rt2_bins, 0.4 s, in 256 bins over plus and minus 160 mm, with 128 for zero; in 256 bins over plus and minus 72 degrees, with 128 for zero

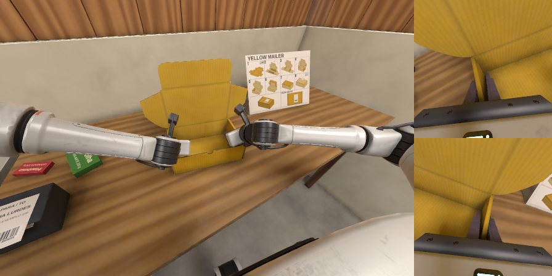R 554 -277 28, 76 -6 -64, 6 -98 16, 15. L 574 -19 24, 75 -5 -65, -21 -96 -17, 18. Base. Head -19 43. Camera 145 -27 431, 70 -24 -68, -33 -94 0

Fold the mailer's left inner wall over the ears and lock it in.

0 127 129 133 128 128 128 200 126 128 137 128 128 128 199 128 128 128 128 128
